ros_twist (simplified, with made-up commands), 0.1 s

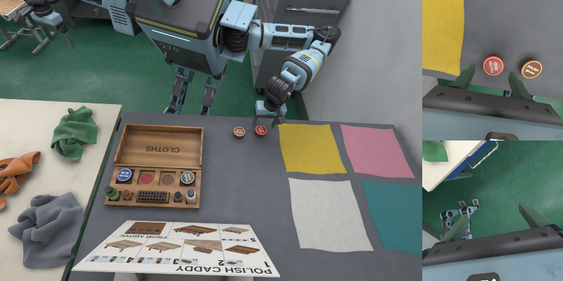R 323 -468 204, 0 0 -100, 0 -100 0, 110. L 278 475 64, 0 0 -100, 36 -93 0, 73. Base. Camera 879 449 770, -52 -18 -84, -38 92 4

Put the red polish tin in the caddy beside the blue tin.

right_twist: {linear: {x: 0.000, y: 0.000, z: 0.000}, angular: {x: 0.00, y: 0.00, z: 0.00}}
right_gripper: {position: 0.110}
left_twist: {linear: {x: 0.000, y: -0.001, z: -0.040}, angular: {x: 0.07, y: 0.06, z: 0.00}}
left_gripper: {position: 0.070}
cmd_vel: {linear: {x: 0.000, y: 0.000}, angular: {z: 0.00}}
